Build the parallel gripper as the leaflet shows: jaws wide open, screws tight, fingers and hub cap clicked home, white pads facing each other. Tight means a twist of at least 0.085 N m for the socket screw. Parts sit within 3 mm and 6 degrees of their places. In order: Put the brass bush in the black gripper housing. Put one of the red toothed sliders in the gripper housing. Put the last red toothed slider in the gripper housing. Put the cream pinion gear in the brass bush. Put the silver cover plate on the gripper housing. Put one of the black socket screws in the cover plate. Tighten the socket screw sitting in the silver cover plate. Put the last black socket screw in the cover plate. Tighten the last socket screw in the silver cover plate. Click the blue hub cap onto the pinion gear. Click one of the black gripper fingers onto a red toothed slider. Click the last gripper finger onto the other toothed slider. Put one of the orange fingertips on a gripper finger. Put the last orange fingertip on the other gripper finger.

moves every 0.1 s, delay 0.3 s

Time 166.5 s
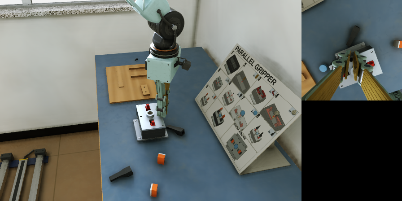C537 R508656439501600501456501410008e428494399

R500500500501500500510
R500500500500500500504
hold
hold
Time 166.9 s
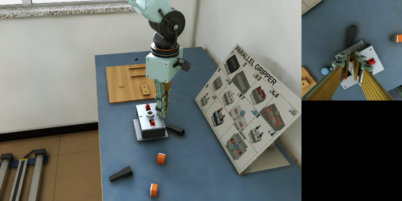C537 R508656439500600500454500411008e429494399

hold
hold
hold
hold
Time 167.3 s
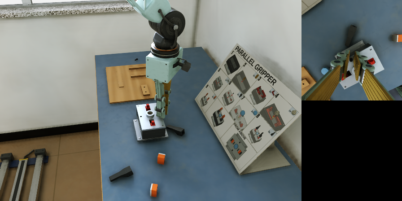C537 R508656439500600500454500411012e428494400

R500493501
R499486504500498500500
R496484518501490500500
R493488534500481500500
R490493548500473499500
R490497555500466499509
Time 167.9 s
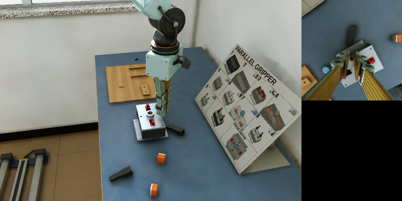C537 R508652440500600500457500410012e426492400

R489501557500460499500
R489502557501456499500
R489502554502455498500
R490502551502455498500
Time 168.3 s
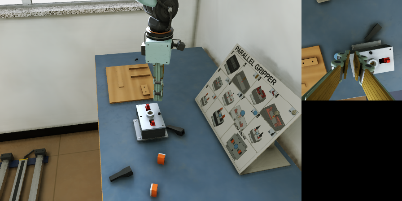C537 R504649462501600500502500400019e422496413

R490502549501456498500
R491502548501456498500
R491501547501455498500
R491502546501455498500
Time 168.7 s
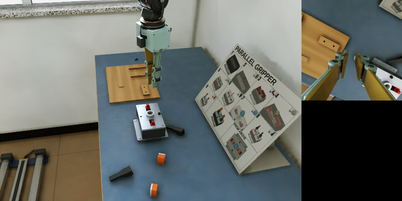C537 R499650485502600501565499424021e420501425

R491502544501456498500
R491501542501456497500
R492502543500457497500
R492502543500457497500
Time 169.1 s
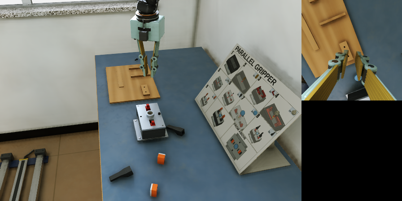C537 R496651504503600502597497476021e418506434

R491503543500457497500
R491501543500458497500
R491502545499458497500
R492502547499456496500
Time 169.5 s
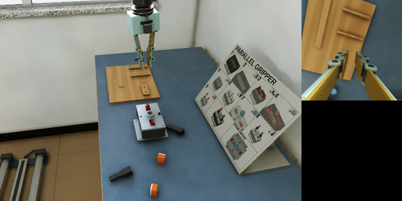C537 R492652525505600503587494550021e414516447

R491503549500456496500
R490503551500456496500
R490505554499457496500
R489510555499459496500
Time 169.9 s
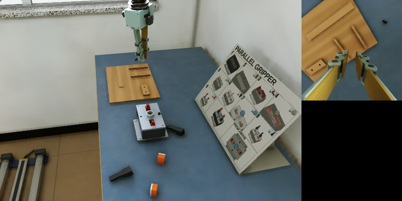C537 R488652546507600504536494593021e412527458

R491517554499461496500
R494525546500468496500
R496530534500475497500
R499526520501484498500
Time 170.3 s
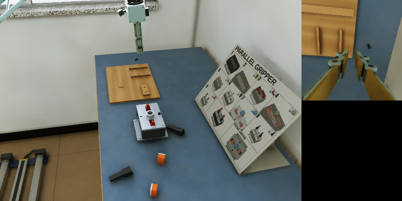C537 R483655569508600505472498596021e410548473

R501519509502491498500
R502509502
hold
R502500499501500500500
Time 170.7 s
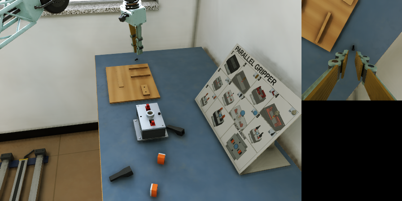C537 R481666582509599505441501581021e409564479

hold
hold
R500505500500501500500
R500510501500502500500
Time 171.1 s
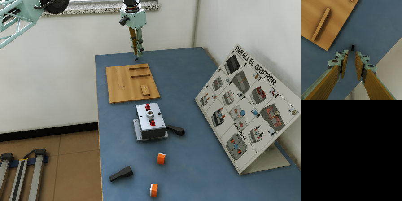C537 R481667582510599507439500580021e409563479

R500514501
R501512501
R501511501
R501509500
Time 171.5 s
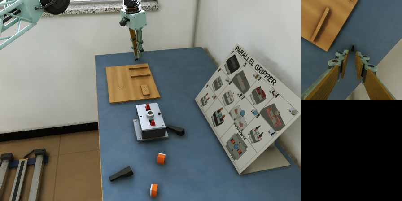C537 R481670582510599507441500581021e410565479

hold
hold
R500502500500500500490
R500502500500500500490
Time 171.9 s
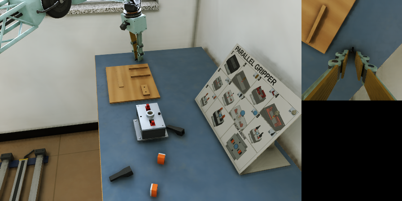C537 R482674582510599507441500581022e410567480

R500502500500500500490
hold
R500501500500500500488
hold
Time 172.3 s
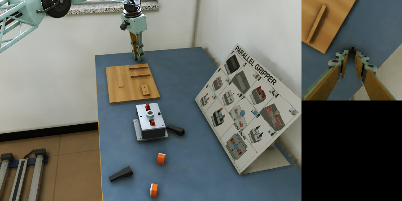C537 R482674582510599507441500581011e410567480

hold
hold
hold
hold
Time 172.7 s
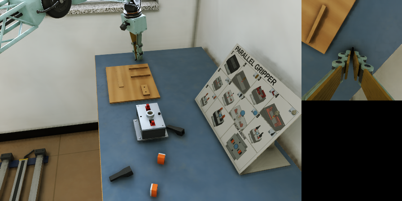C537 R482674582510599507441500581008e410567480

R500493500500501499500
R500482499
R500467494498503497500
R500461487497505495500
R499462476496507493500
R499469467496508492500
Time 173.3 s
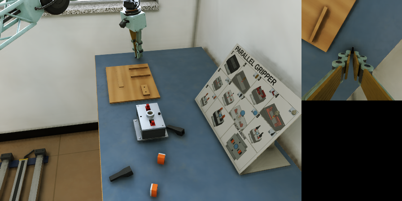C537 R482667581512599506443502582008e408560479

R499477460495509490500
R500482452494511489500
R500489446493513487500
R500494441493514485500
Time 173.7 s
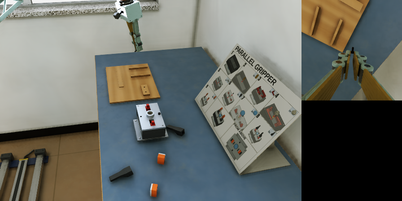C537 R482653568525597501454511588008e401536472

R500497439493515483500
R501498439494515481500
R501498441494515481500
R500499443495515481500
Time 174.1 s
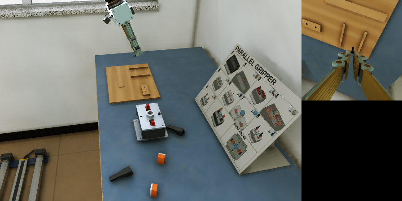C537 R482650542544589489476524594008e392516464

R501500444496515480500
R502500444496514479500
R501500442497514479500
R501500441498513478500
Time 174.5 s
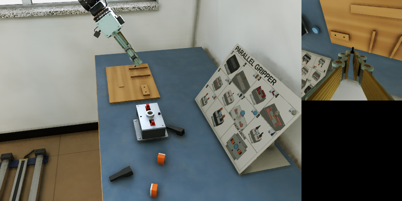C537 R482650517564573476503529596008e386508461

R502500440499512477500
R503501440499511478500
R503501439499511479500
R503501439499510479500
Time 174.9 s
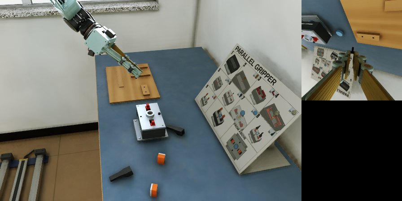C537 R483650491578551465527523593008e385509462

R503501439500508480500
R504501440500507481500
R504503442500506484500
R503505448499505487500
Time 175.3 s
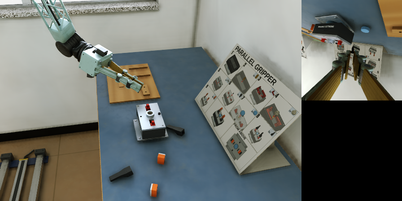C537 R484650464586528457542511590008e390515464

R502507458499504490500
R502510475499503493500
R501510489
R500506496
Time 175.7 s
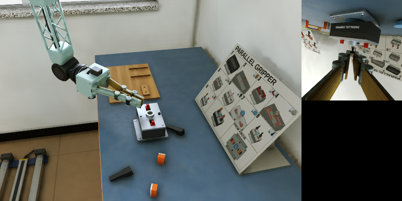C537 R485651442588512453547501588008e400524465

hold
hold
R500503500
R500505500
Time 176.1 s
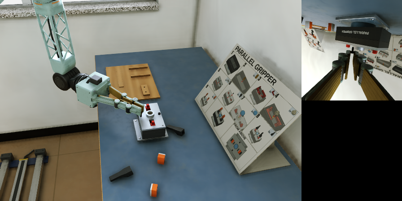C537 R485654439587509451549500587008e403529467

R500505501
R500505500
R500505500
R500504500
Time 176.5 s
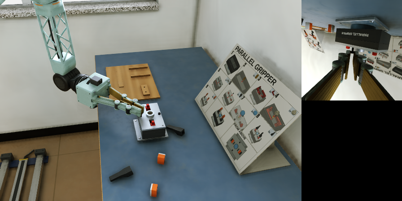C537 R485655439587509451549500587008e403531467

R500502500
R500502500501500501500
hold
hold
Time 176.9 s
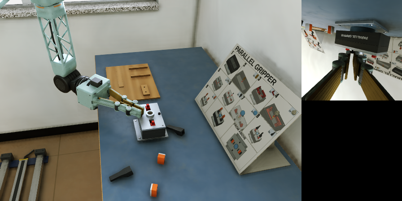C537 R485657439587509451549500587008e404532468

R500502500500500500510
R500502500500500500504
hold
hold
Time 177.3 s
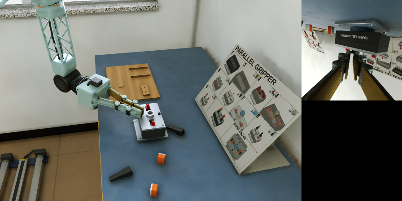C537 R485657439587509451549500587010e404532468

hold
hold
hold
hold
R497493502501501501500
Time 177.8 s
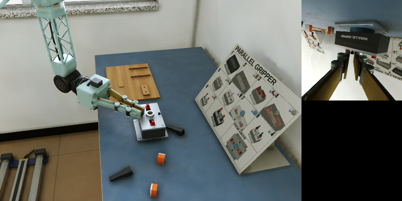C537 R485657439587509451549500587012e404532468

R495487503503503501503
R496487502512513502500
R500493501522522504500
R501495501527526505500
R501496500529526507500
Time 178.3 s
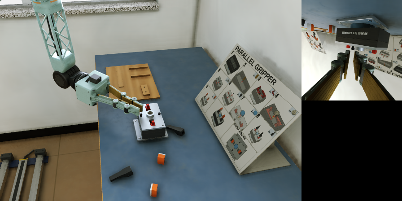C537 R484653440582514445556494583014e401526466

R502496499530525508500
R503496498531525507500
R504497497531524507500
R503497496531524507500
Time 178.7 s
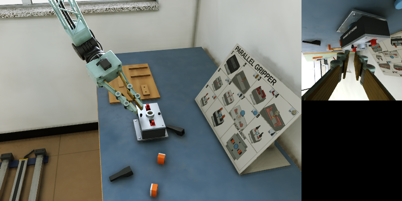C537 R484651440555546430584472547015e402510452

R503497495532524507500
R504499495532525506500
R503499494532526506500
R503501494531527505500
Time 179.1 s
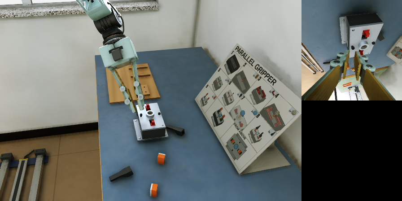C537 R485650438526578443595468499015e407496431

R502501493530528504500
R502503494529527503500
R502502495523522502500
R501502496515515502500
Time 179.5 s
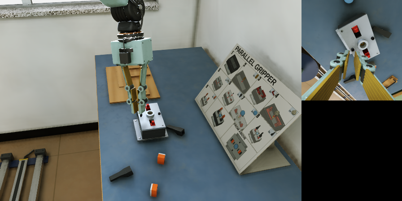C537 R486651436505597477585484450015e412486409

R499502498508508501500
hold
R499500500
R500500499500500501500
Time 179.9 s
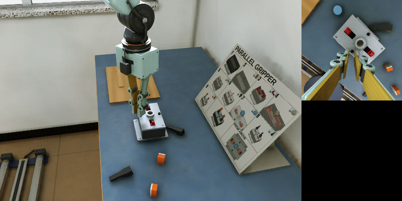C537 R487652435501600499570499429015e414482397

hold
R500501500
hold
hold
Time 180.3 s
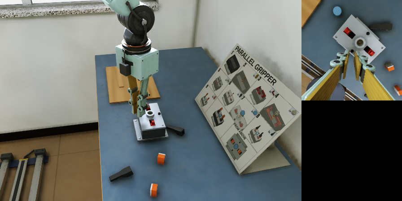C537 R487651435500600500570500429015e414481396

R500504500
R500508500
R500509500
R499506500500500500485
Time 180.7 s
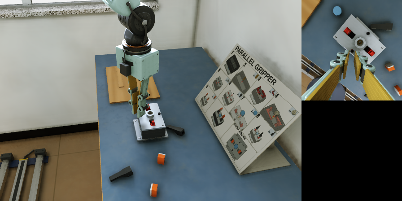C537 R487652435500600500570500429015e415482397

R500503500
hold
hold
hold
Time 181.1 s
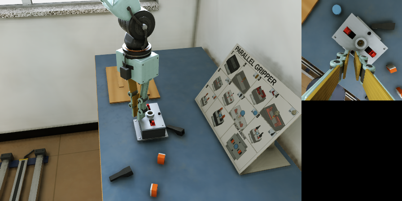C537 R486655435500600500570500429015e416483397

hold
R500500500500503500500
R499500501500516500500
R498500503500531500500
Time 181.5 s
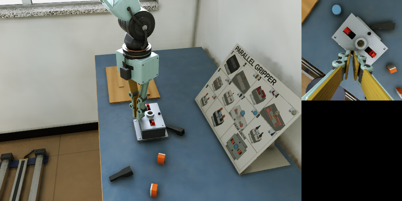C537 R486655435500600500570500429007e416483397

R498500503500537500500
R499500504501537500500
R499500504502538500500
R500500504501539500500
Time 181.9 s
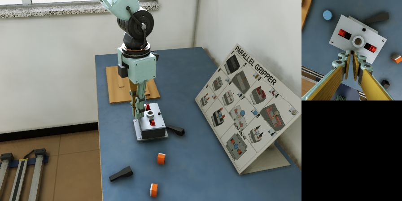C537 R486655436501600499537499407007e416483399

R501500504501539500500
R501500504501539500500
R502500503501540500500
R502500503501540500500
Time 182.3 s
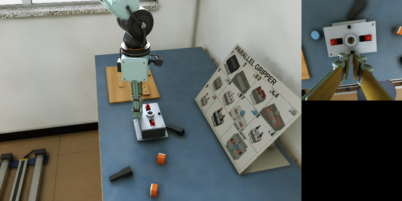C537 R486655438500600499478499403007e416484400

R503500503501539499500
R503500502501539499500
R503500502500539499500
R504500501500538500510
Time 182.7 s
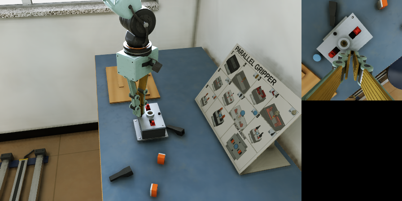C537 R487655439500600499425499434007e416484400

R502500501500526499505
R501500500501510499500
hold
R500501499500498500500
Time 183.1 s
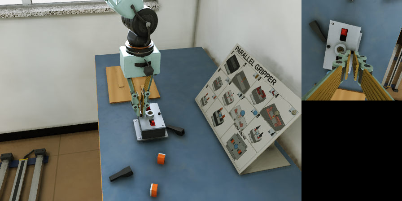C537 R488655440499600499402499481012e417485401

R499500500500486500500
R498500499500470500500
R496499499500462499500
R497500498500461500500
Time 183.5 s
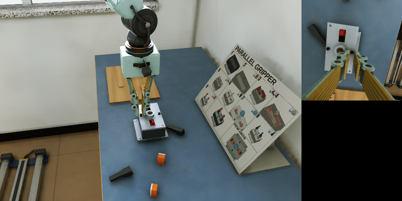C537 R488655440500600500404499473012e417485400

R497500497500461500500
R498501497500461500500
R497499497500461500500
R499500496500461500500
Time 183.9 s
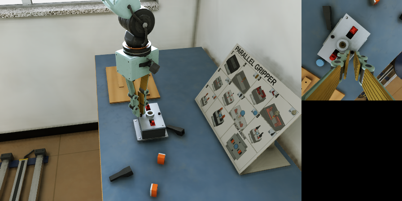C537 R487655439500600500435500424013e416484400

R499500496500461500500
R500500496499461500500
R500500496499462500500
R501500496500462500500
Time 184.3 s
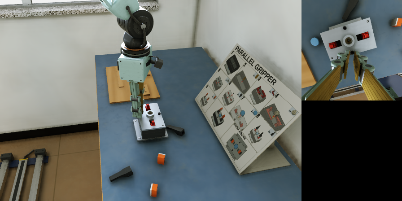C537 R486655437500600500491500400013e416483399

R502500496500461500500
R502500497500461500500
R502500497500461500500
R503500497500461500500
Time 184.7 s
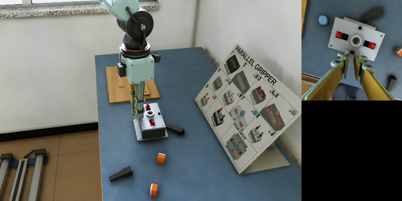C537 R486655435500600500542500409013e416483398

R504500498499461500500
R504500498499462500500
R504500499500462500500
R504500499500461500500
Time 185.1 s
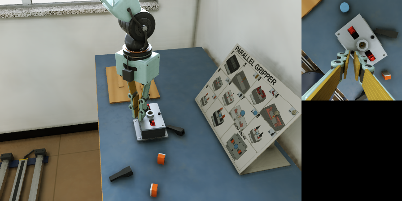C537 R487655434500600500590500457013e417483397

R503500500500465500487
R502500501500480500500
hold
hold
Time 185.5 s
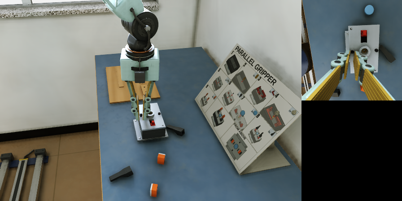C537 R489655434500600500599500513013e418484397

R500500500500500500500
hold
R499500500500504500500
R498500500500518500500
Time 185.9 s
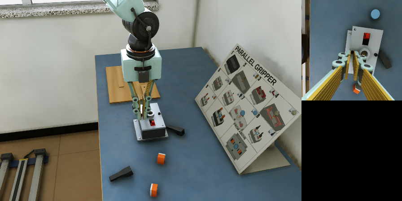C537 R489655434500600500598500518007e418484397

R496500500500533500500
R496500501500538500500
R496500501500538501500
R497500502501539501500
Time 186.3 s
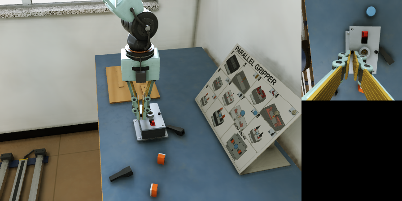C537 R488655434501600500600499491007e417484397

R497500502501539501500
R497500503501539501500
R498500503501539501500
R498500503501538500500
